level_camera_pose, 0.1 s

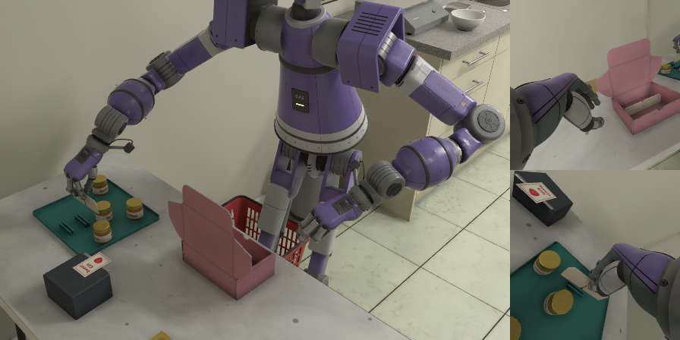R -464 943 1344, -16 98 13, -67 -1 -75, 0, tips 15 39 124, 24 51 126, 7 52 125, -10 41 57. L 141 879 1091, -45 89 10, 72 29 63, 25, tips 15 -27 124, 23 -67 125, 6 -67 125, -10 -40 66. Base. Camera 1054, 1 54 84, 100 -2 0
R384736586484598513433499425000t500500500i500500500m500500500r500500500 L535720523455589510572529563025t500500500i500500500m500500500r500500500 B500500500

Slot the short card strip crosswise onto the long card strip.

R396732584483598511445500416000t502516494i498490496m499492496r500501498 Lr500501499
